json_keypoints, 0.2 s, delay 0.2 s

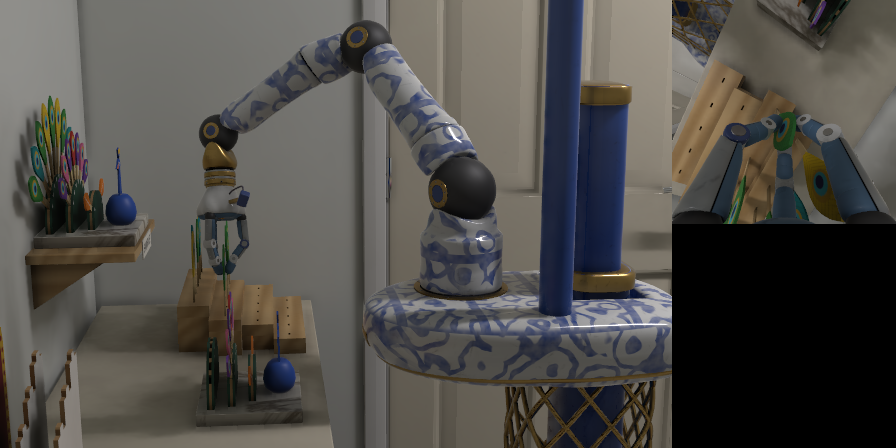R 472 -192 946, -1 31 -95, 100 1 -1, 4, tips 0 -11 148, 8 6 148, -7 5 148. Base. Camera 385 1615 1394, -7 -98 -20, -100 7 -1
{"arm": {"points": [473.2, -229.6, 1059.9, 460.1, -192.2, 946.0, 484.0, -192.0, 945.9], "thumb": [0.0, -10.5, 147.9], "index": [8.3, 5.8, 147.6], "middle": [-7.3, 5.4, 148.1]}, "base": [0.0, 0.0, 0.000]}

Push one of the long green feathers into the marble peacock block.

{"arm": {"points": [473.3, -229.7, 1068.4, 447.4, -192.5, 954.5, 497.0, -192.1, 954.2], "thumb": [0.0, 21.5, 123.5], "index": [-26.4, -15.6, 113.3], "middle": [28.2, -16.6, 112.2]}}
